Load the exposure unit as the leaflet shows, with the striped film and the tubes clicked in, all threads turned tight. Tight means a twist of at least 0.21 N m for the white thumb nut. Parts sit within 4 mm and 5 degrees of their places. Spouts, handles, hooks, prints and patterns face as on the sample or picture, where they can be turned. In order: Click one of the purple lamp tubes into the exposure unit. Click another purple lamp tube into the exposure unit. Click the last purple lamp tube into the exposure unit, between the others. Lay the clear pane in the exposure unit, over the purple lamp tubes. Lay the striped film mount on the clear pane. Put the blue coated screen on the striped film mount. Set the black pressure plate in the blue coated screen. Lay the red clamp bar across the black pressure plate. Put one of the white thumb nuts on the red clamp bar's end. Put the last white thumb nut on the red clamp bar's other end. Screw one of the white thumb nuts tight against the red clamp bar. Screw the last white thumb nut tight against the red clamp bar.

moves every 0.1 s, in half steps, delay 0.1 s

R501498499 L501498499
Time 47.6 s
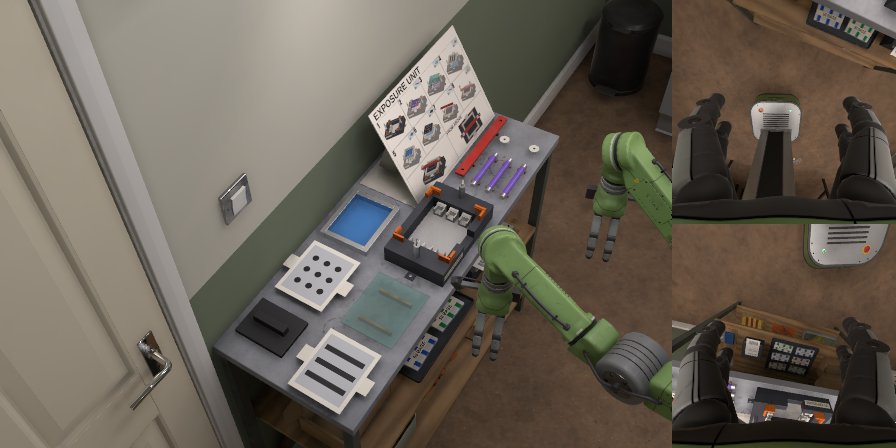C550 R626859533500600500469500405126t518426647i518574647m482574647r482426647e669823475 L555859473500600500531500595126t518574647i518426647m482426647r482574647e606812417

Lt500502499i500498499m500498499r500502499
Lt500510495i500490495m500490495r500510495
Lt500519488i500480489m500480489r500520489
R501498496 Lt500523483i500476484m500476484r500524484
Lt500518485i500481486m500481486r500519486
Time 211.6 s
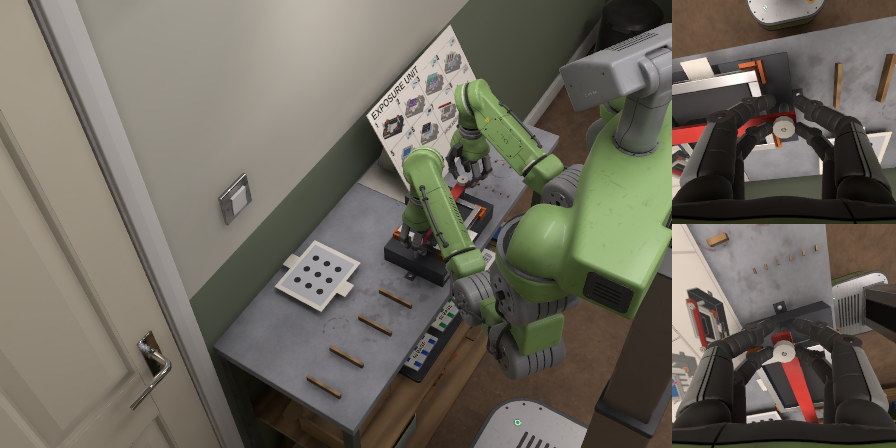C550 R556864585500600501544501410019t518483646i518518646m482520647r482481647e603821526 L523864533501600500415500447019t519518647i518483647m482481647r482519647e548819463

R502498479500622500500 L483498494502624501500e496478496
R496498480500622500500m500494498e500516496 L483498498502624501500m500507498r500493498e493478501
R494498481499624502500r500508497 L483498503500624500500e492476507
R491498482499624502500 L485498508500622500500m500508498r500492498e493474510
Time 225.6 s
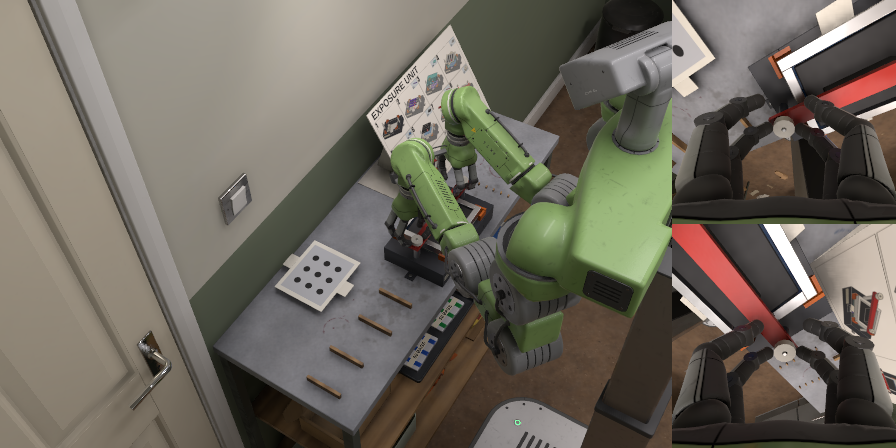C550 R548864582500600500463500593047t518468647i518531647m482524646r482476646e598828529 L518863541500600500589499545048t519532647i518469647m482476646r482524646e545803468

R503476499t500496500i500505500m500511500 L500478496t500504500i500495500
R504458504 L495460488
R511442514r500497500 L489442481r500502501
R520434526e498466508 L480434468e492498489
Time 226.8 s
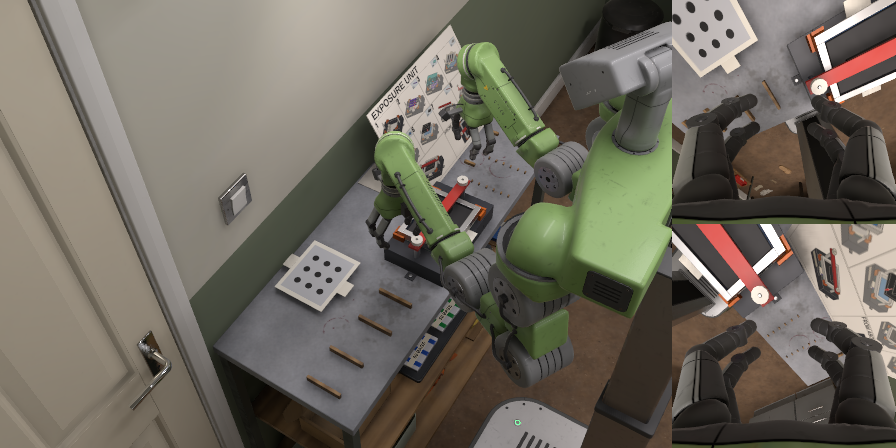C550 R558845596500600500463500593060t518462647i518538647m482538647r482462647e599810536 L508845527501600501589499545060t519538647i518462647m482462646r482538647e543802460

hold
hold
hold
hold
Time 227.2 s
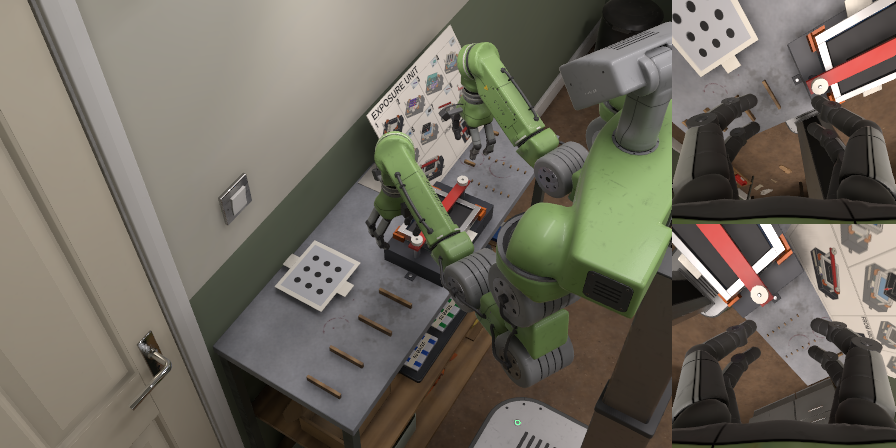C550 R558845596500600501463500593060t518462647i518538647m482538647r482462647e598810536 L509845527500600500589499545060t519538647i518462647m482462646r482538647e543802461

R499498497 L499500497
hold
hold
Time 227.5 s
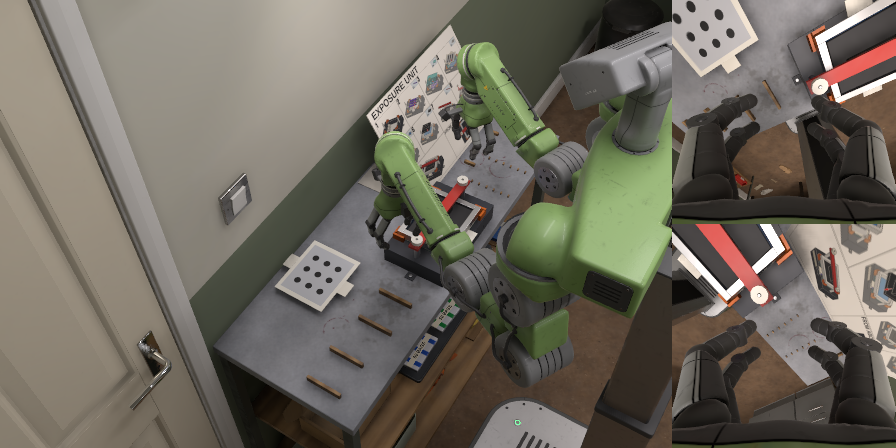C550 R558845596500600501463500593060t518462647i518538647m482538647r482462647e598810536 L508845527501600500589499545060t519538647i518462647m482462646r482538647e543802461

hold
R501498498
done
